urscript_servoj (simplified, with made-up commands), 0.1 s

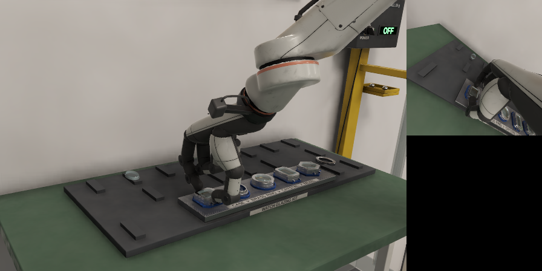R joints -58 22 116 -71 27 86, 430 471 34, 0 0 -100, 93 36 0, 20, tips 23 38 154, 24 93 156, 9 64 89, -14 60 80, -31 60 72. Torso joints 522. Base. Camera -233 690 370, 91 -28 -30, -28 -96 5
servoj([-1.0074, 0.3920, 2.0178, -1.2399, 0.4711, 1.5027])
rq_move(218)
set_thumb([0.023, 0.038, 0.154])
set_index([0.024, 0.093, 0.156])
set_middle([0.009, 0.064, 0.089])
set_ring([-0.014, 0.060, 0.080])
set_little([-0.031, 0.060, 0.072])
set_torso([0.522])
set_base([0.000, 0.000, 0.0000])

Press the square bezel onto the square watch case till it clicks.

servoj([-1.0084, 0.3904, 2.0177, -1.2334, 0.4736, 1.4943])
rq_move(247)
set_thumb([0.025, 0.054, 0.149])
set_index([0.026, 0.078, 0.150])
set_ring([-0.014, 0.060, 0.079])
